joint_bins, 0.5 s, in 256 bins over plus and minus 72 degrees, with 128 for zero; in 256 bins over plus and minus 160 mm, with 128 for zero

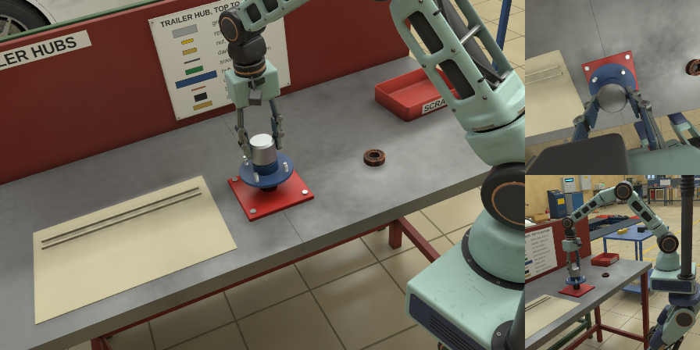R joints -17 32 -8 89 4 58 23, 559 103 988, 1 0 -100, -26 -97 0, 58. Torso joints 358. Base. Camera -215 567 1619, 68 -39 -62, -59 -80 -13

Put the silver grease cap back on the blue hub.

129 127 128 129 128 128 127 90 128 128 128 128
